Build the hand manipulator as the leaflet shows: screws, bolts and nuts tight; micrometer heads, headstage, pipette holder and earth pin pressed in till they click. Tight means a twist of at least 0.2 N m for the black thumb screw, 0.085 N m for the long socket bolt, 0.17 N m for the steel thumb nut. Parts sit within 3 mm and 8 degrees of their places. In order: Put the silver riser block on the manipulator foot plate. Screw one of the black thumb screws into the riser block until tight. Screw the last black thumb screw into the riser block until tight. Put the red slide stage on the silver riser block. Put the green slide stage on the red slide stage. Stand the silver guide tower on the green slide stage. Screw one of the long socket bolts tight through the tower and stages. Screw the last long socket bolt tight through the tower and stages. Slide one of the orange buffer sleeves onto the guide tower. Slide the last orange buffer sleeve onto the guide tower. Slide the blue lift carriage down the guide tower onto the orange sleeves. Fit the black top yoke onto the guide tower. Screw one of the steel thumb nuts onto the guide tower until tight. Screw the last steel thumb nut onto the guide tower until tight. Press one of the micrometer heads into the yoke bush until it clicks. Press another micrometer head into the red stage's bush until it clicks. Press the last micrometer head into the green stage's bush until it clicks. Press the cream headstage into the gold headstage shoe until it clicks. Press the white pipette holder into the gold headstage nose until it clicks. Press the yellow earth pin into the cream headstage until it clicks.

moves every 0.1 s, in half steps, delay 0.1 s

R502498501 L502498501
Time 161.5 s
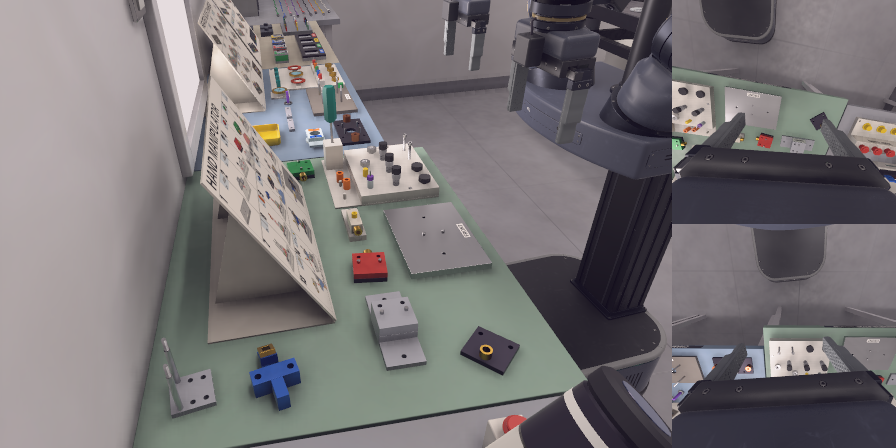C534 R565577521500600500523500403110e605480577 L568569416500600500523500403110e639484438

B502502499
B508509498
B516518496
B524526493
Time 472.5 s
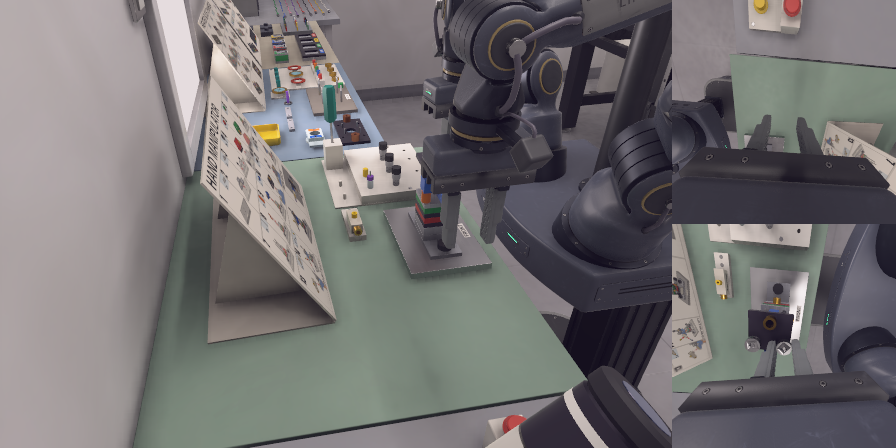C534 R545590434500600500595501530021e555510509 L535585372500600500401500487036e609503380

R502500501500542500500
R502500501500582500500
R502500501500602500500
R501498503498606499500
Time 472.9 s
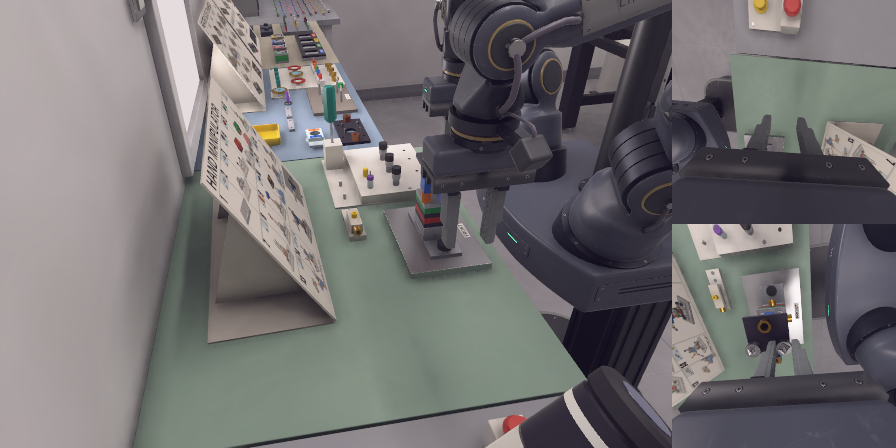C534 R545590434500600500600500491020e559508508 L535585372500600500401500487036e609503380

R501498503497608501500
R502498501499608502500
R502498501500606500500
R502498501498604499500
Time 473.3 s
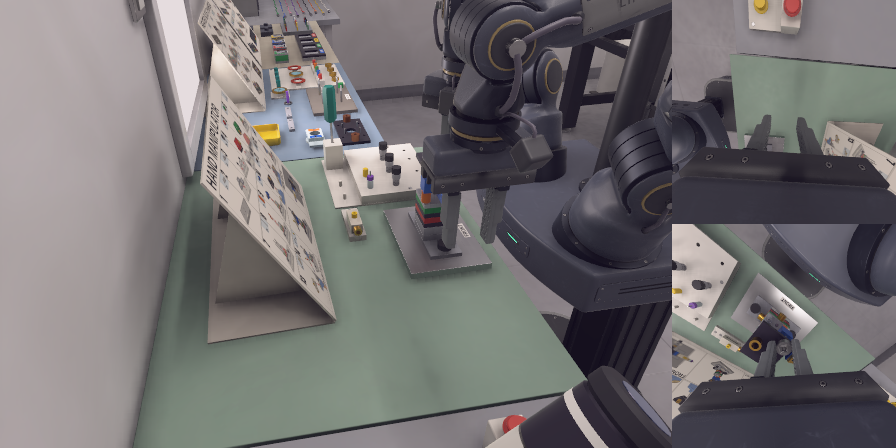C534 R545590434499600500564500423020e564506506 L535585372500600500401500487036e609503380

R502498501498606499500e515492496
R504498502500606500500
R502498501500604500500
R502498501497604501500
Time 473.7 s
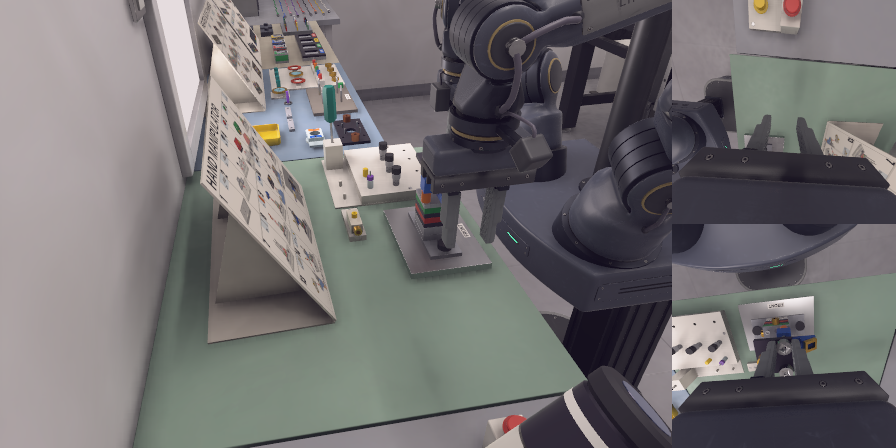C534 R545590434500600500492500400020e568504504 L535585372500600500401500487036e609503380

R501498503497604501500
R502500501500606500500
R502500501500604500500
R502500501498606499500
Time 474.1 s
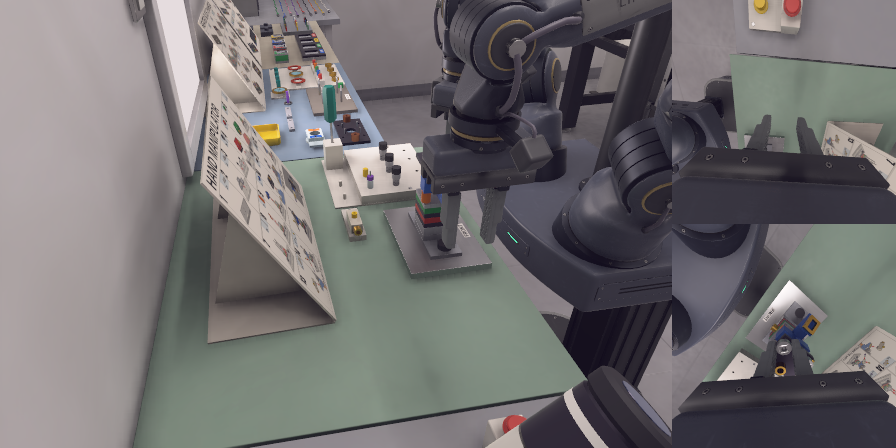C534 R545590434499600500419500441021e572503502 L535585372500600500401500487036e609503380

R501498503497608501500
R501498503499598502500
R502498501499564502500
hold
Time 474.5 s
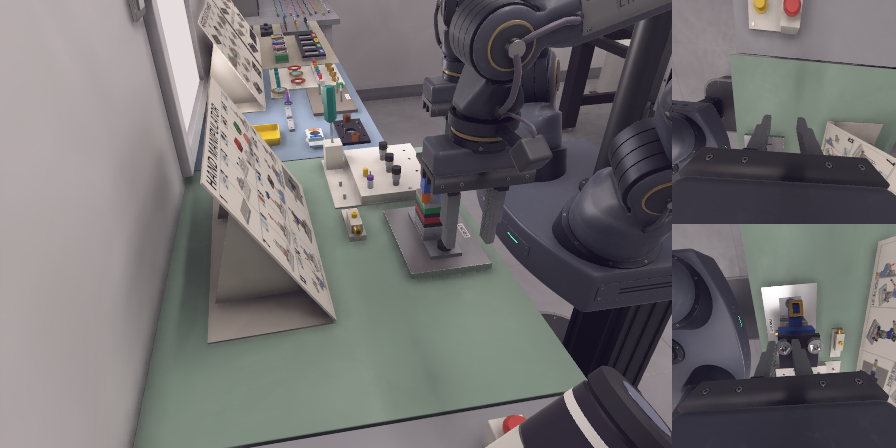C534 R545590434499600500400499503020e576502500 L535585372500600501401500487036e609503380

R501498503500504500500
hold
R501498503500500500510
hold
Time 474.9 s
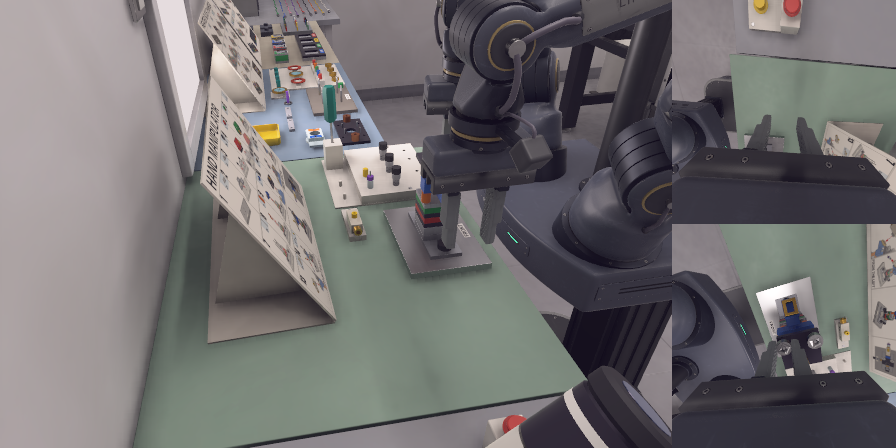C534 R545590434499600500400499505020e576502500 L535585372500600501401500487036e609503380

hold
hold
hold
R504500502
hold
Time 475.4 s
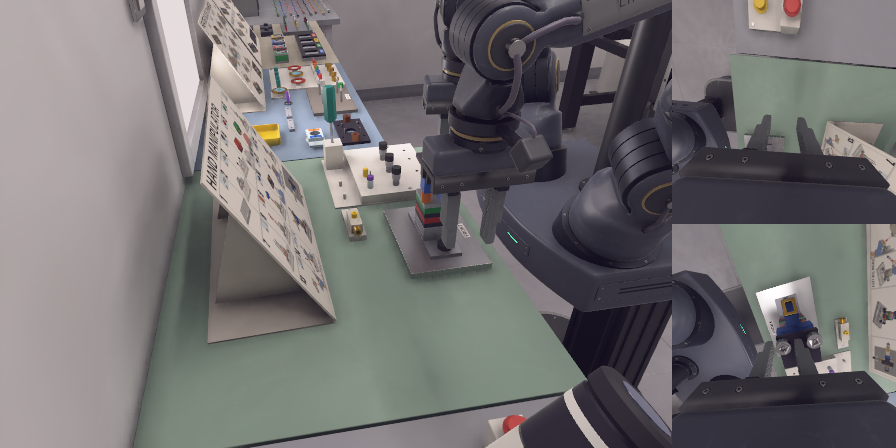C534 R545590434499600500400499505030e576502500 L535585372500600501401500487036e609503380

hold
hold
R502482501
R499466506
R490464531500496500500
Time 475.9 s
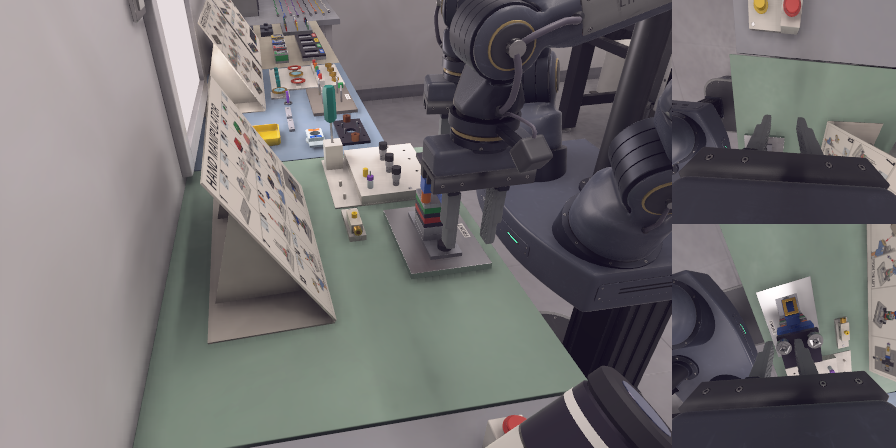C534 R545588434499600500400499504030e577501502 L535585372500600501401500487036e609503380

R480474561500494500500
R472502582500492500500
R468530591500490500500
R466552590500490500500
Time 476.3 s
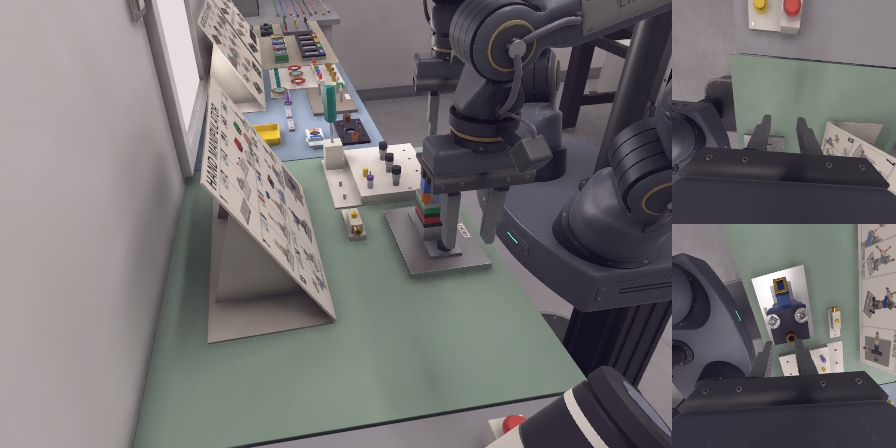C534 R540586448499600500400499499030e579501512 L535585372500600501401500487036e609503380

R468560587500490500500
R469564585500490500500
R471562584500490500500
R471564584500490500500
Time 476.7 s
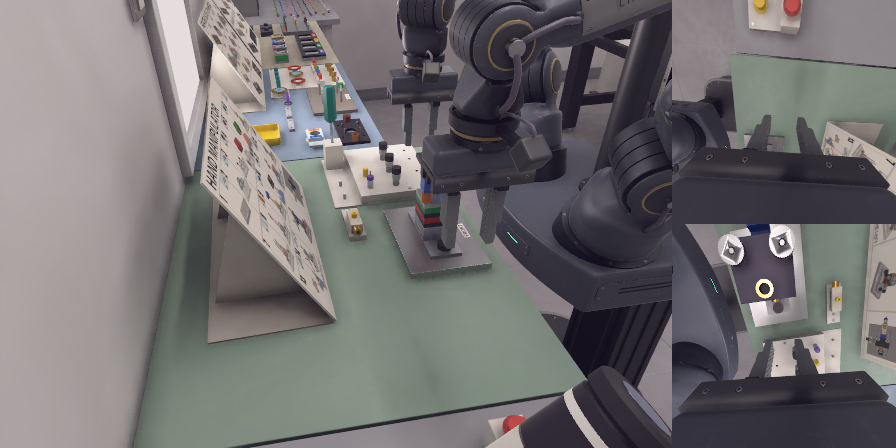C534 R533599466500600499400500492030e577502518 L535585372500600501401500487036e609503380

R473560576502492501500
R481556553
R492548527500498500500
R498528510
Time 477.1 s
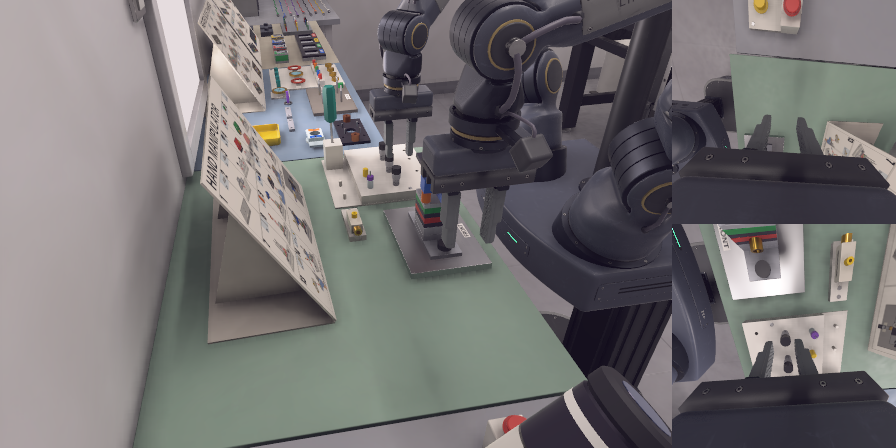C534 R528613480500600500401500487030e573503518 L535585372500600500401500487036e609503380

hold
hold
R502498501
hold
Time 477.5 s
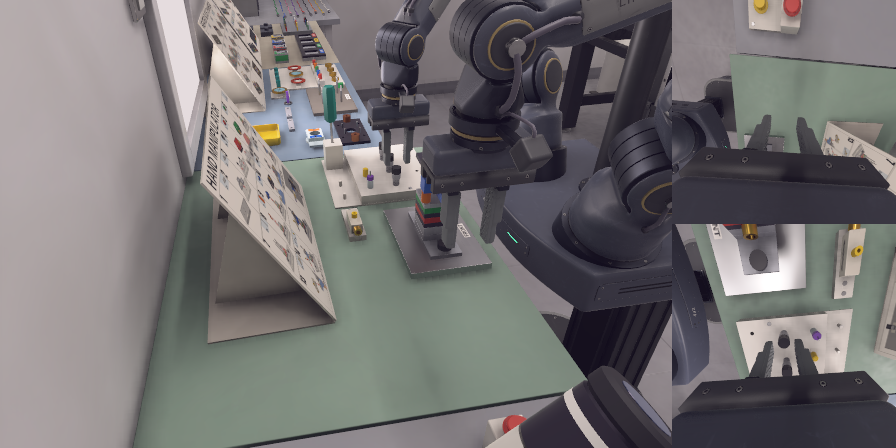C534 R527614480500600500401500487030e572503518 L535585372500600500401500487036e609503380

hold
R502514501
R501526503
R501532503
R502528501
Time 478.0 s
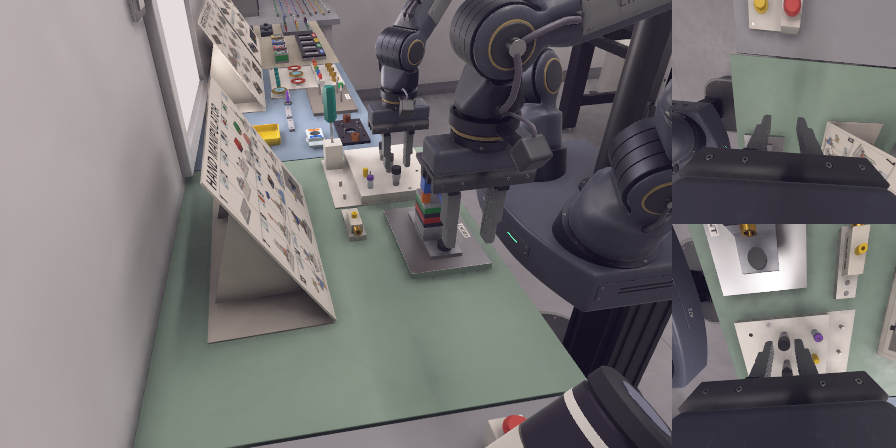C534 R527618480500600500401500487030e569504516 L535585372500600500401500487036e609503380

R502516501
R502504501
hold
R502500501500500500470
hold
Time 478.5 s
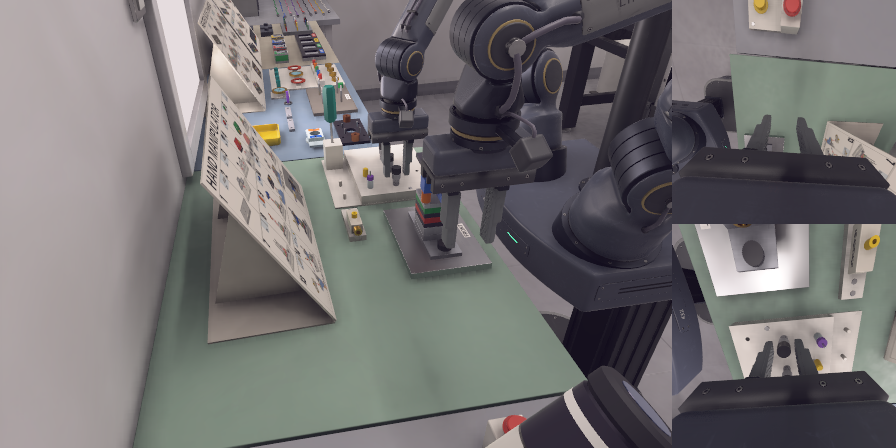C534 R527621480500600500401500487030e567504515 L535585372500600500401500487036e609503380

R502498501
hold
hold
hold
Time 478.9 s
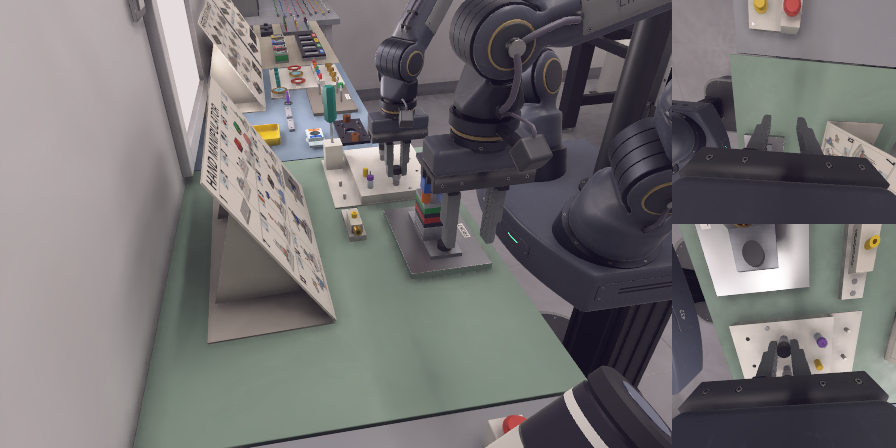C534 R527621480500600500401500487018e568504515 L535585372500600500401500487036e609503380

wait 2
R502482501
R503462499
R508440484
R512428466
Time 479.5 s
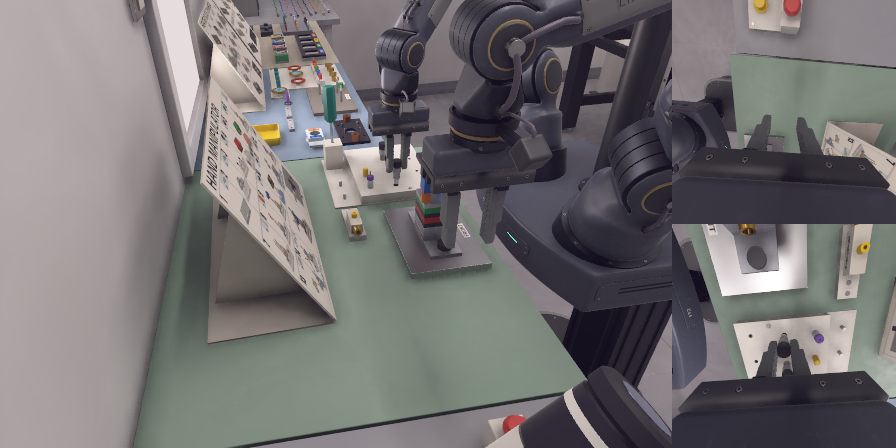C534 R528614479500600500401500487018e572503518 L535585372500600500401500487036e609503380

R516422448
R519420436500502500500
R521420432
R523422433500502500500
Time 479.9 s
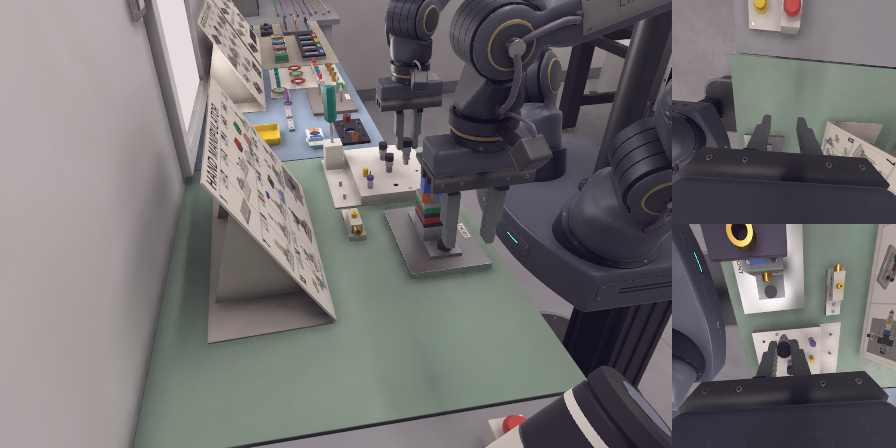C534 R532595465500600500401500488018e578501518 L535585372500600500401500487036e609503380

R524420432500502500500
R523422429500502500500
R523430429
R523440429500502500500
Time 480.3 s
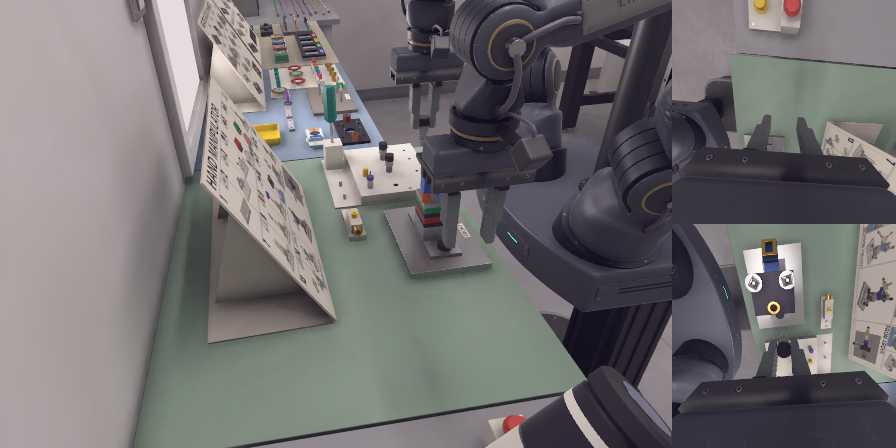C534 R537579449500600500401500489018e579501513 L535585372500600500401500487036e609503380

R519468447
R515496465498502499500
R508506484
hold
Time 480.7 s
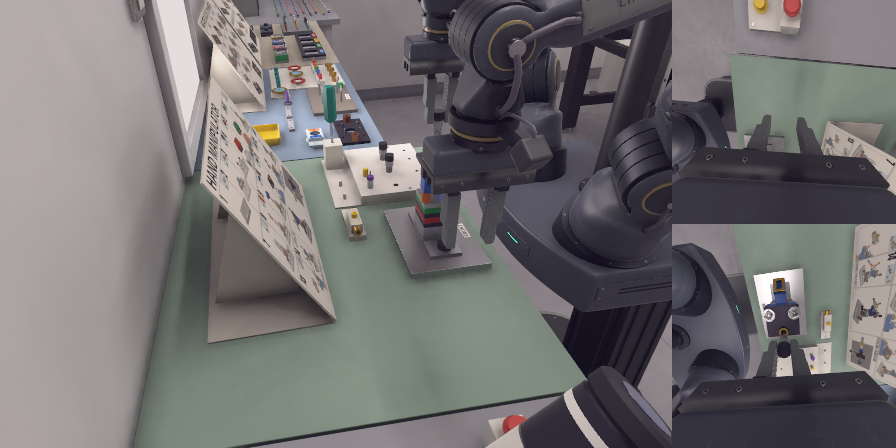C534 R539577442500600500400500491018e578501508 L535585372500600500401500487036e609503380

hold
hold
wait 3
R501504503502500501500
R501510503
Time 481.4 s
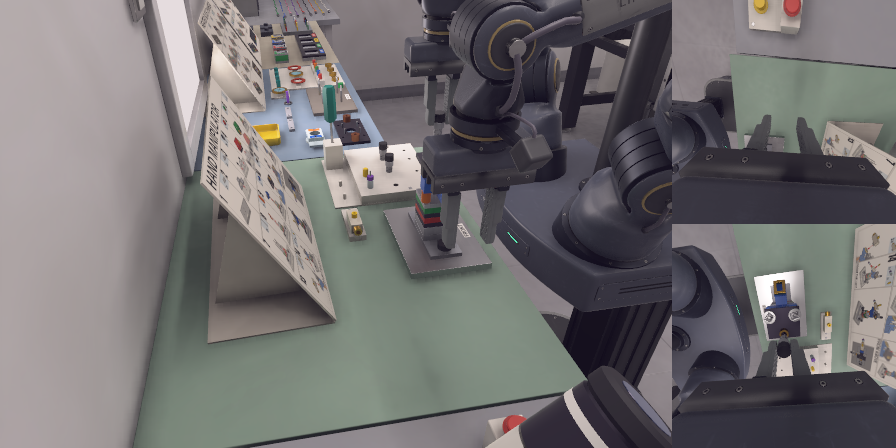C534 R539578442500600500400500490018e578501508 L535585372500600500401500487036e609503380

R502512501
R502510501
R502508501
R501508503
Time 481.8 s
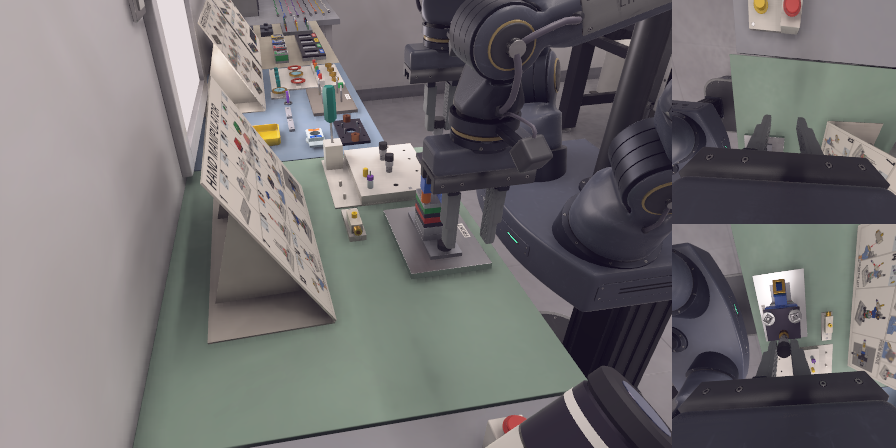C534 R539580442500600500400500490018e577501507 L535585372500600500401500487036e609503380

hold
hold
hold
hold
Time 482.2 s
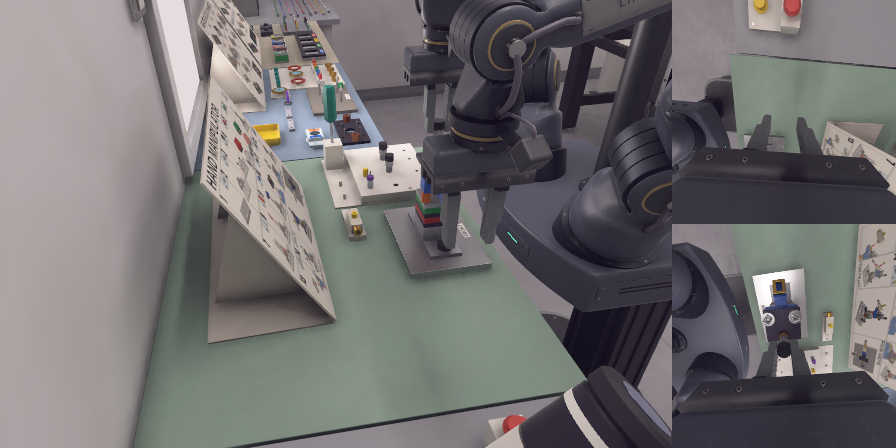C534 R539581442500600500400500490018e577501507 L535585372500600501401500487036e609503380

R501508503
R501514503
R501518503
R501520503
hold
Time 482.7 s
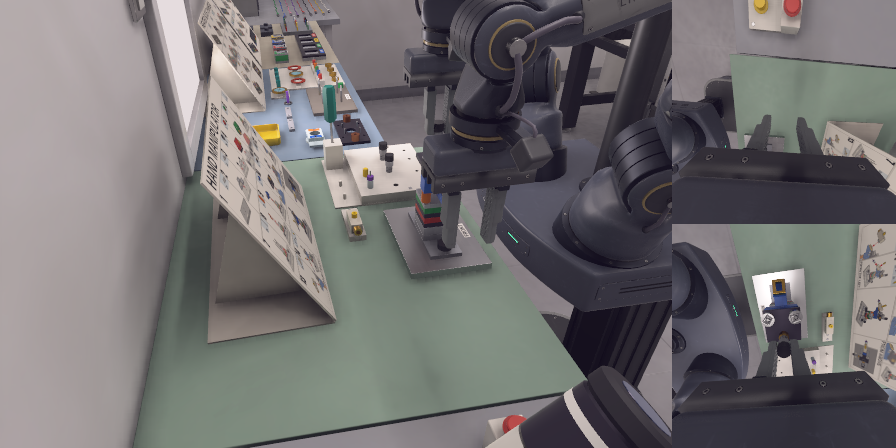C534 R539582442500600500400500490018e577501507 L535585372500600500401500487036e609503380

R501512503
hold
hold
R501504503
R501496503
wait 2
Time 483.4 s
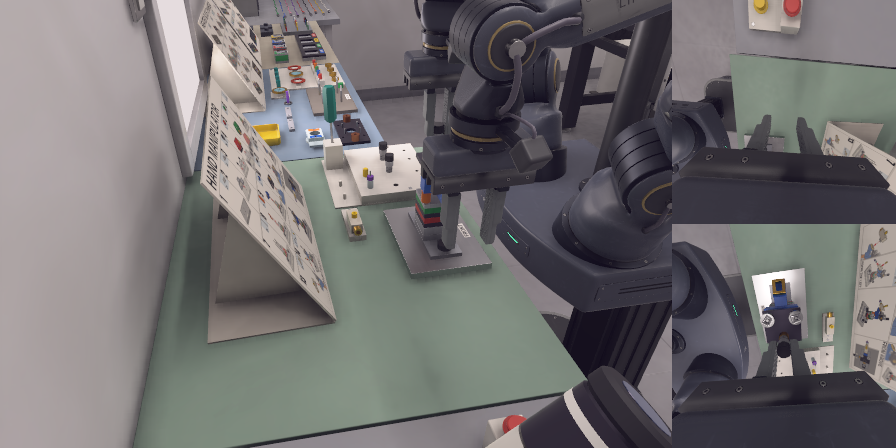C534 R539582442500600500400500490018e577501507 L535585372500600501401500487036e609503380

R501496503499500502510
R501496503499500502509
hold
hold
hold
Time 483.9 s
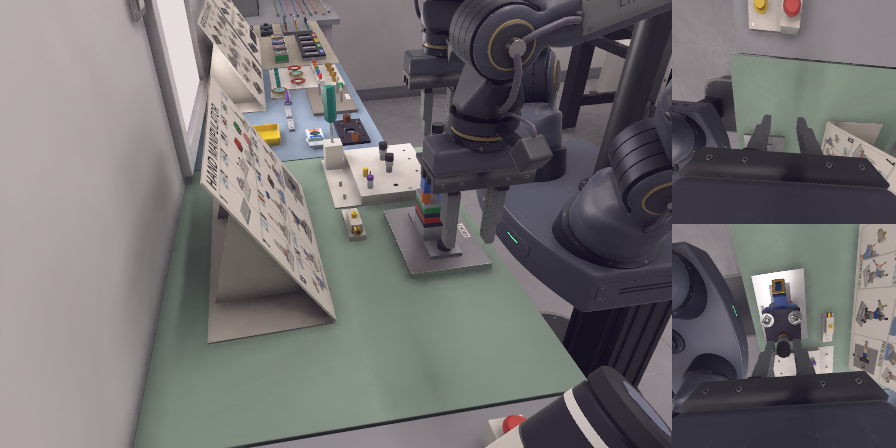C534 R539582442500600500400500490028e577501507 L535585372500600501401500487036e609503380

hold
hold
hold
R502478501
R504458502498498499500
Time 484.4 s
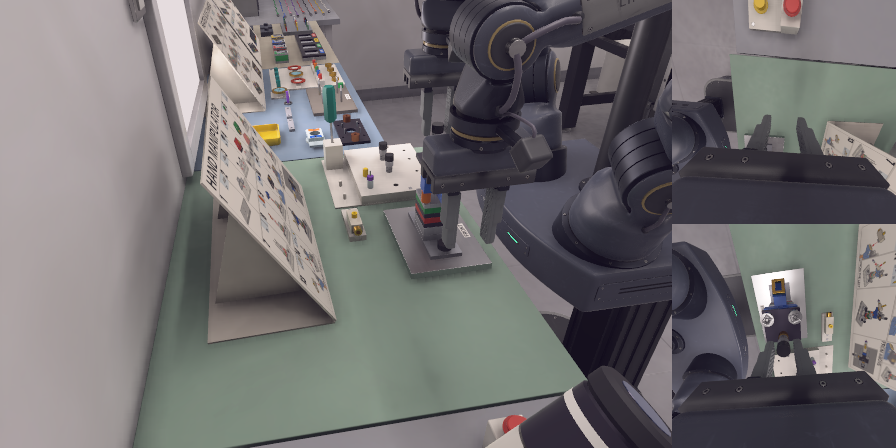C534 R539581442499600500400499490027e577501508 L535585372500600500401500487036e609503380

R501460507486498498500
R498476513469500496500
R495492520450498494500
R496502522440498491500
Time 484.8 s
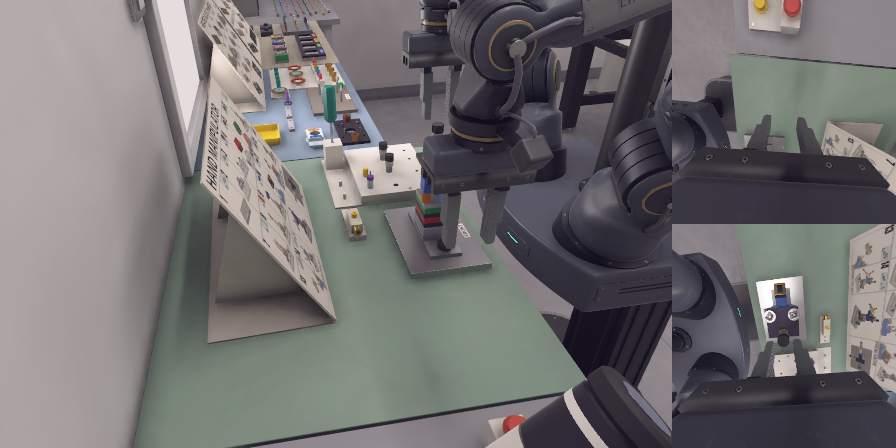C534 R538575444503598479401500489027e581501519 L535585372500600501401500487036e609503380

R496508527435498491500
R497508525435498491503
R494506526435498493500
R493506528436498494500
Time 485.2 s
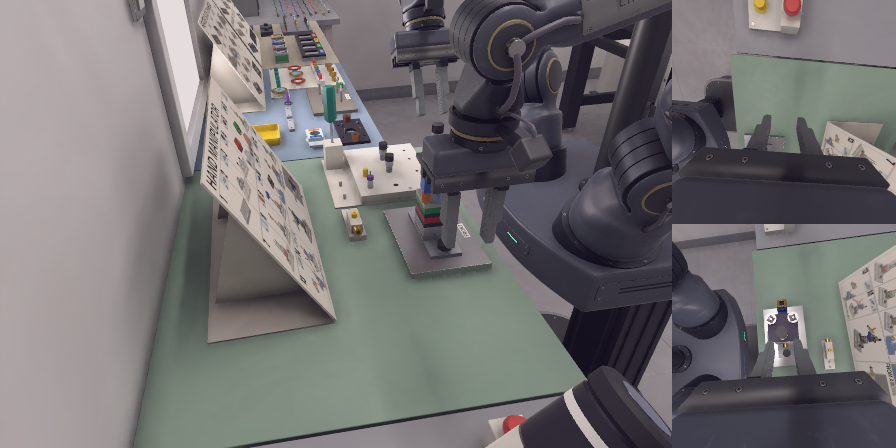C534 R537576449508580441401501488027e588503533 L535585372500600501401500487036e609503380

R492512536449498496500
R488522548464500496500
R485542568479500499500
R482560584489498499500
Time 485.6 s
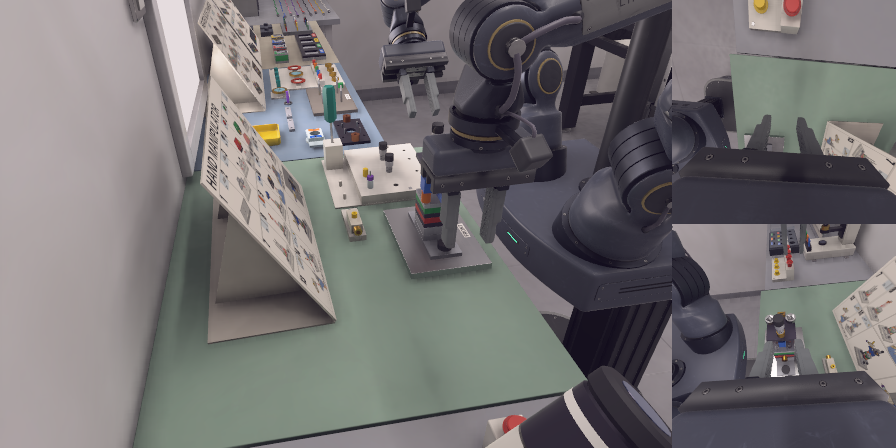C534 R535580458511556418401500487030e586503533 L535585372500600501401500487036e609503380

R482570593496498500500
R480572597
R480574599497500501500
R480574597
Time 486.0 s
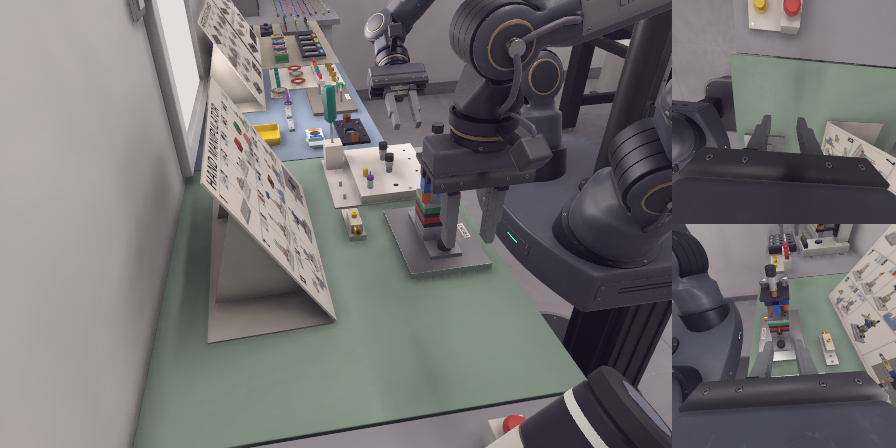C534 R529597480511552416401500487030e573506533 L535585372500600500401500487036e609503380

R480576597498498499500
R481572591498498499500
R485566564
R492554536498500499500
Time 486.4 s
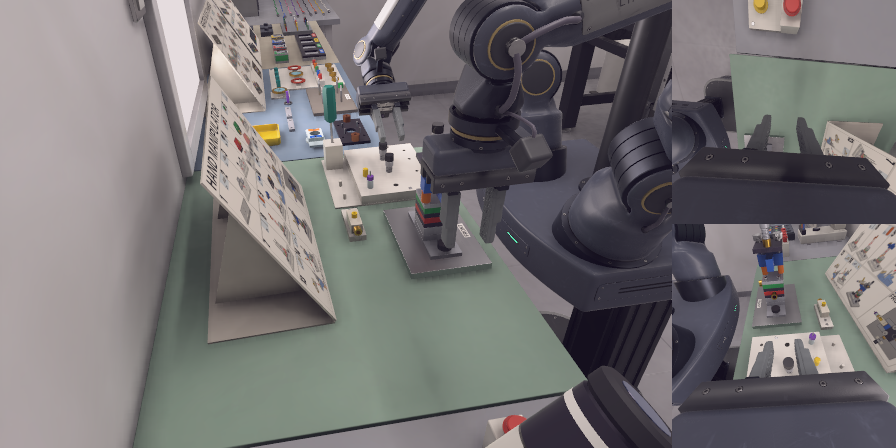C534 R525612498511551415401500487030e556515536 L535585372500600500401500487036e609503380

R497530512
hold
R503500499
hold
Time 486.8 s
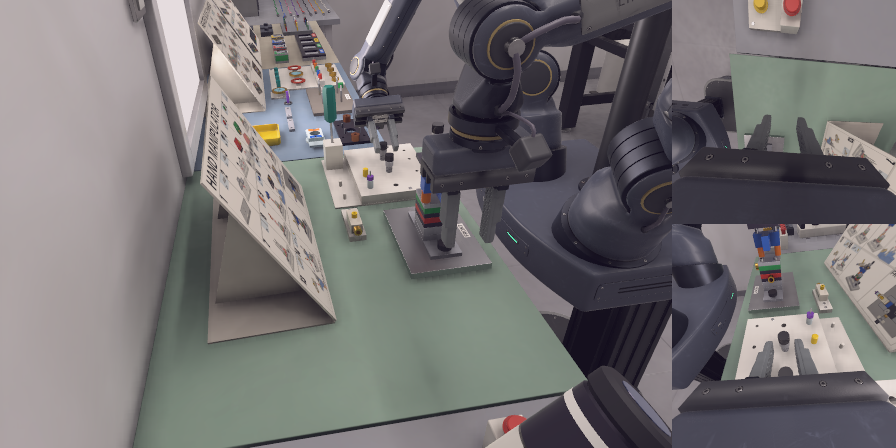C534 R525616500512550414401500486030e552518537 L535585372500600500401500487036e609503380

hold
R500498500
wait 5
R501498498
hold
hold
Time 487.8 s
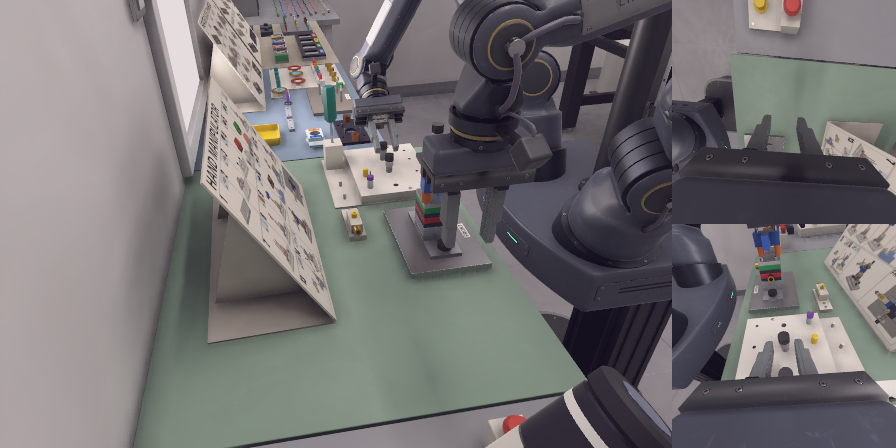C534 R525616500512550414401500487030e552518537 L535585372500600500401500487036e609503380

hold
R504508486
R507516472
R507518468
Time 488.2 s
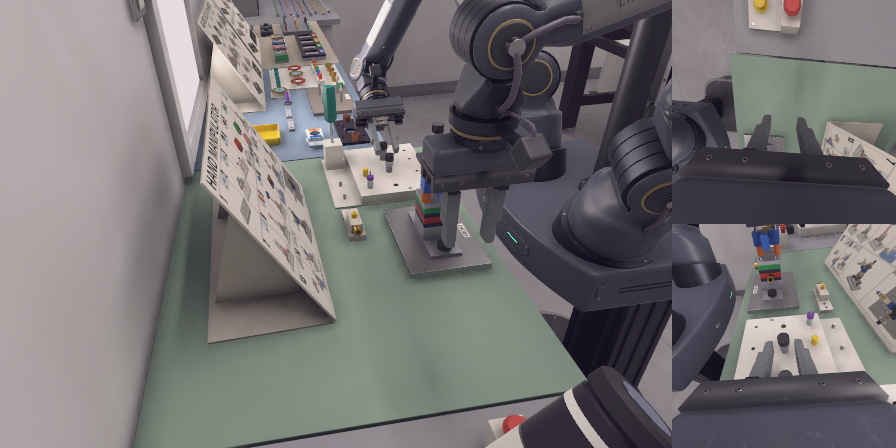C534 R525619496512550414401500487030e551518536 L535585372500600500401500487036e609503380

R505516471
R504510482
R503502493
hold
